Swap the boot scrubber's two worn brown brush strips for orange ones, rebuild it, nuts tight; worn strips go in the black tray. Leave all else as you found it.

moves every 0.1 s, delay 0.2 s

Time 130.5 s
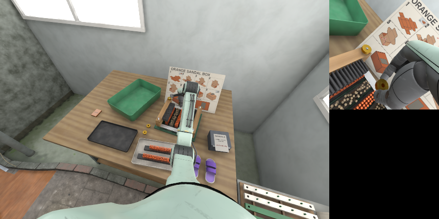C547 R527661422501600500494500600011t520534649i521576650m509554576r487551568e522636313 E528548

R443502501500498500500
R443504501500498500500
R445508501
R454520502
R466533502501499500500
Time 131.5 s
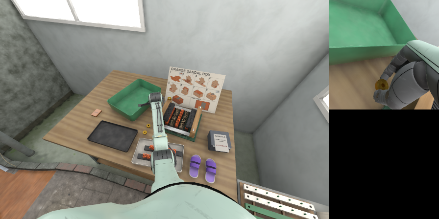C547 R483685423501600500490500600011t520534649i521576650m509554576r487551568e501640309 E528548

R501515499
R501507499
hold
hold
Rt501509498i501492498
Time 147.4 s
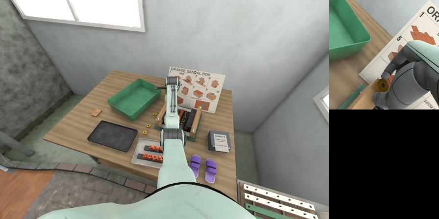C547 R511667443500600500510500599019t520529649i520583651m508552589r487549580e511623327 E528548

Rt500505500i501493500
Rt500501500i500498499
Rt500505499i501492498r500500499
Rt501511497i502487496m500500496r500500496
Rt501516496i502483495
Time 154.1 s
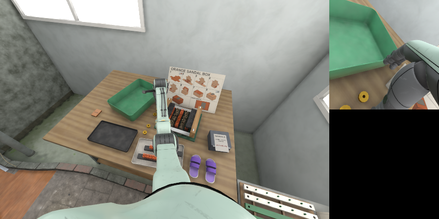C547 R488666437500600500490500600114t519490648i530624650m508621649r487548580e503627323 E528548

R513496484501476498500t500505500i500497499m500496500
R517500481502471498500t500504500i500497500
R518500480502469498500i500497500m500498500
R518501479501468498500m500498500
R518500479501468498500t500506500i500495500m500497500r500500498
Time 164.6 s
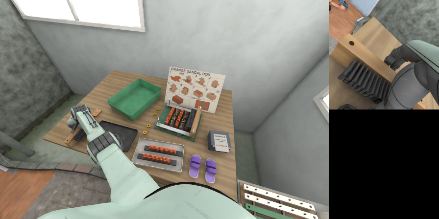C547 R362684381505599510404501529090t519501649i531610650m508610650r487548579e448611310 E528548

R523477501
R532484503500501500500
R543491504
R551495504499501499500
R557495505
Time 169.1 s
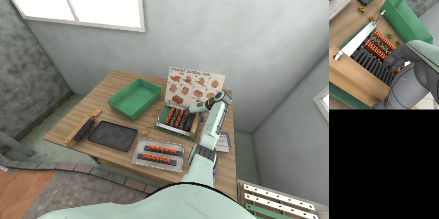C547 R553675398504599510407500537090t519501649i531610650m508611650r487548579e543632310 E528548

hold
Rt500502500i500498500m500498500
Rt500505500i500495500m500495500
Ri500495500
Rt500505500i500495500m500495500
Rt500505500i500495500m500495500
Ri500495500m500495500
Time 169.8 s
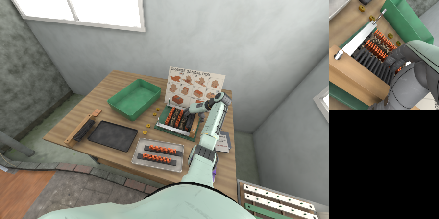C547 R553676398504599510407500537083t519505649i530606650m508607650r487548579e542633310 E528548

Rt500504500i500495500m500495500
Rt500504500i500495500m500495500
Rt500504500i500495500m500495500
Rt500504500i501500500m500495500
Rt500508500i500496500r500500499
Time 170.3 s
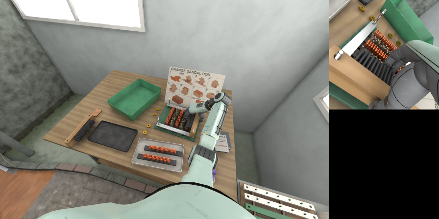C547 R553676398504599510407500537069t519511649i530599650m508599650r487548579e542633310 E528548

Rt501518499i499492500m500492499r500500496
Rt502527497i499487499m500489497
Rm500488497r500500496
Rt502527496i499485498m500486497r500500497
Rr500500497
Rr500501497
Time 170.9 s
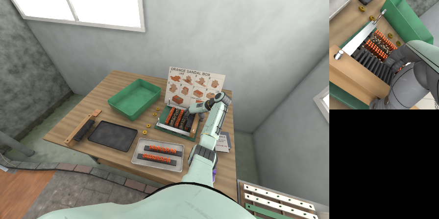C547 R553676398504599510407500537065t520513649i531597650m508598650r487549574e542632310 E528548

R500499500r500501497
R500493501
R499486501r500501497
R499478501
R499474500
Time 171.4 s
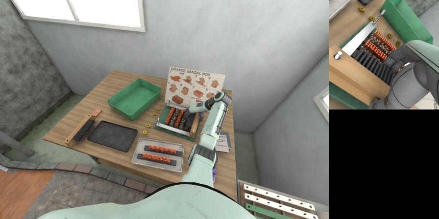C547 R553673398504599510407500537065t520513649i531597650m508597650r487550570e542632311 E528548

R500472500r500501498
R500473500
R500474500
R501474500500501500500
R509476501500504500500
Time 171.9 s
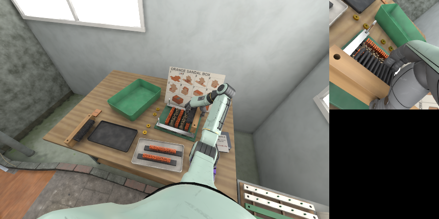C547 R553659398504599510407500537065t520513649i531597650m508597650r487551567e544629313 E528548

R520480502500509500500
R536493504500516500500
R550506506500523500500
R557512508500526500500
R558512508500527500500
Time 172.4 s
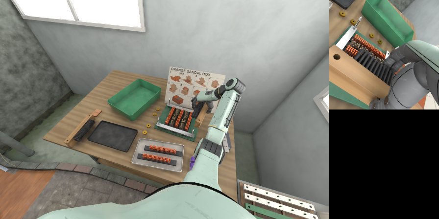C547 R565652400506599509416500554065t520513649i531597650m508597650r487551567e548626314 E528548

R558512508500527499500
R556514507501526499500
R549520506501523499500
R539530505501518499500
R523540503501510498500
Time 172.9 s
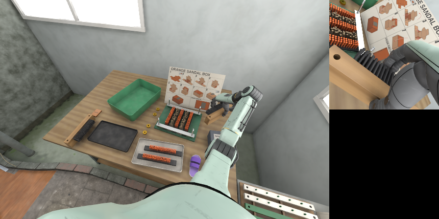C547 R598662405508600504455500589065t520513649i531597650m508597650r487551567e560621311 E528548

R508545501
R500538500500501499500
R499527500
R499517500
R499510500
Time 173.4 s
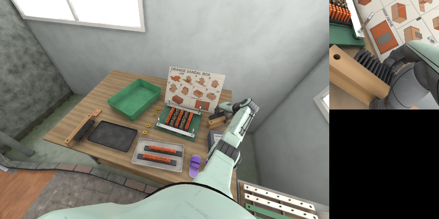C547 R604681405509600503464500593065t520513649i531597650m508597650r487551567e561621310 E528548

R499504500
hold
R500499500
hold
R500500500t501520498i499489499m500490498
Rt500507500i500496500m500497500
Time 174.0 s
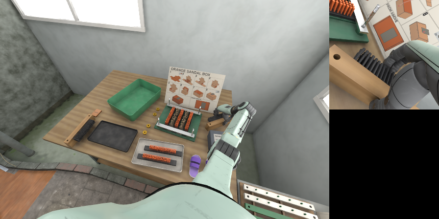C547 R604685405510599504464500593065t520513649i531597650m508597650r487551567e561621310 E528548

Rt500499500i500501500m500501500
hold
Ri500501500m500501500
Rt500499500i500501500m500501500
Rt500498500i500503500m500503500
Rt500494500i500507500m500507500r500499504
Rt500492500i500509500m500508500r500498507
Rt500495500i500506500r500498509
Rr500498507
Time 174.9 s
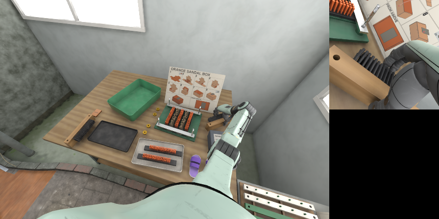C547 R604685406510599503464500593081t520506649i531605650m508605650r487550571e561621310 E528548

Rr500499505
Rr500500503
Rr500500502
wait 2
R500498500
R500487500
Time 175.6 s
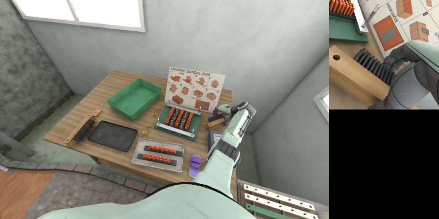C547 R604685405510599503464500593085t520504649i531608650m508608650r487548579e561621310 E528548

R500477500
R500474500
R500478499
R500488500
R500497500500500500500
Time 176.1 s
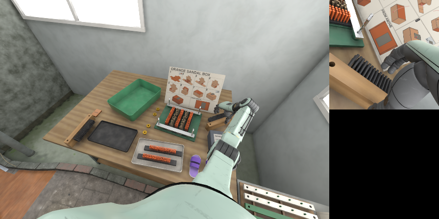C547 R604676406510599504464500593085t520504649i531608650m508608650r487548579e561622310 E528548

hold
hold
Ri499501500m500499500
Rt500496500i497506500m499485496
Rt500490500i493512500m498460478
Rt500486499i492513499m499451456
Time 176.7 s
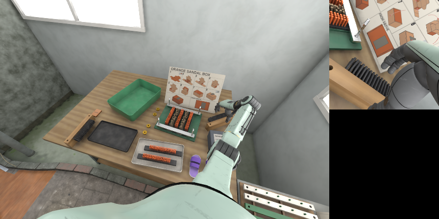C547 R604674405510599504464500593085t520503649i531608650m508607650r487548579e561622310 E528548

Rt500487498i492511498m500461451
Rt500493499m501483465
hold
Rt500499500m501499493
Rm500500495
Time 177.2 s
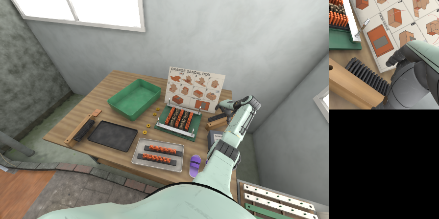C547 R604674405510599504464500593083t519487647i520625648m507553596r487548579e560622310 E528548

hold
R498498499t500502501i499492502m500500498
R490494497501502500500t500505501i499489501
R481490495501505500500t500509501i500486501
R473489492502507501500t500511501i500489500
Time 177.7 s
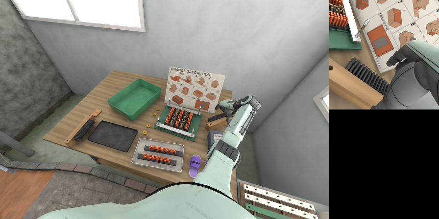C547 R603673405510599504464500593080t519488648i520621649m508553590r487548579e559624309 E528548

R469490490502508501500t500510500i500490500
R467492489502509501500t500507499i500489500
R463490489502510501500t500505498i500489500
R459489487502510502500t500507500i500489500
R455488486503511502500t500509500i500489500
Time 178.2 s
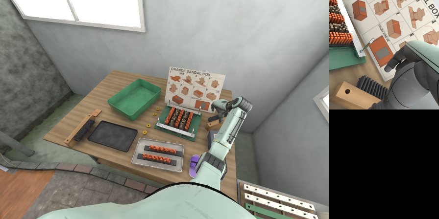C547 R590668401510599506477496597058t520501649i519604650m508552590r487548579e548637301 E528548

R450487485503513501500t500511500i500489500
R447486484503514502500t500511500i500495500
R445485484503514502500t500511500i500495500
R444485483503514502500t500511500i500496500
R443485483503514502500t500511500
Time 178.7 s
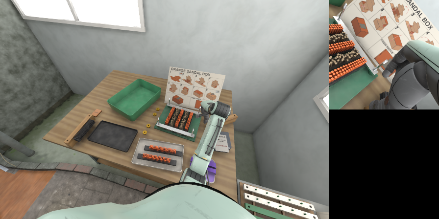C547 R561660392509599511503489599036t520515649i520588650m508552590r487548579e527652287 E528548

R444490483504514502500t500503499i500494499m500500499
R446501484503514501500t500499500i499500500m500501500
R454514486502512501500t500500501i500501500m500501500
R469527491502508501500t500502500i500499500m500500501
R483534495501504501500t501513498i502487498m500500498r500501498
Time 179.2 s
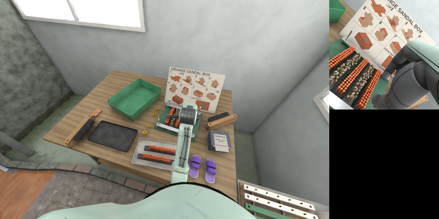C547 R531656383511598516530482594025t519524648i520584650m508553589r487548579e512658274 E528548

R493530498t500503499i500500501m500499500r500500501
R498520500i500503500r500500501
R500509500i499507501m500500501
hold
R500500500t500499501
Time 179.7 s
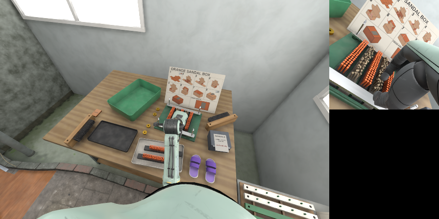C547 R524670380511598516535481592018t520530648i520582650m508552589r487548580e510660266 E528548

hold
R500502500
R500507500e500507500
R500514500e500515500
R500517500e500518501
R500513500e500515501
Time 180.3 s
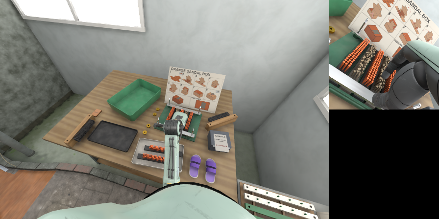C547 R524671380510598516535481592022t519527649i520584650m508552589r487548580e510660265 E528548

R500506500
hold
hold
hold
hold
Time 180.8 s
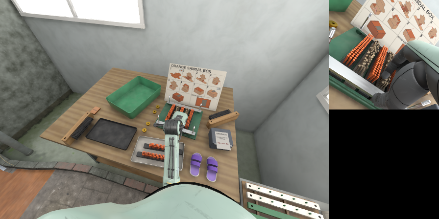C547 R524670380510598516535481592022t519527649i520584650m508552589r487548580e510660266 E528548

R501500499
hold
hold
hold
R500506500500501501500
R500512500
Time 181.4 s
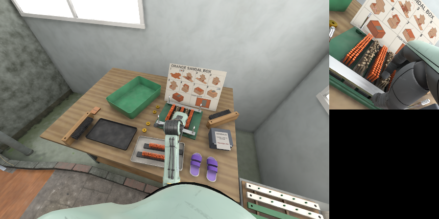C547 R524670380510598516535481592022t519527649i520584650m508552589r487548580e510660265 E528548

R500513500
R500511500
hold
R500502500
Ri499500500
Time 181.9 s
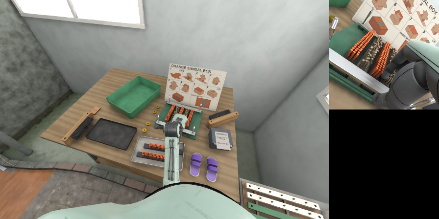C547 R524676380510598516536481591022t519527649i520584650m508552589r487548580e510660263 E528548

hold
R500501500
R500505500
R500510500
R500511500
R500509500
R500507500
